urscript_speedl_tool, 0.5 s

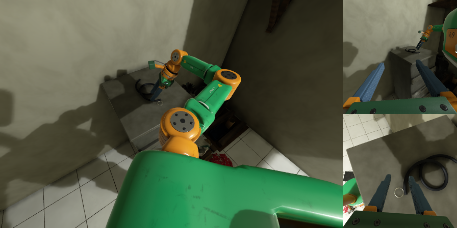R -89 423 418, -54 84 -5, -8 0 100, 44. L -260 287 -164, -4 9 100, 100 -2 4, 80. Camera 495, 1 82 58, 100 -1 0

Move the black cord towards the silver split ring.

speedl(in_tool([-0.037, 0.046, 0.041, -0.04, 0.00, 0.09]), a=5) # right
rq_move(115) # right
speedl(in_tool([0.000, 0.002, 0.002, 0.00, 0.00, 0.00]), a=5) # left
rq_move(0) # left
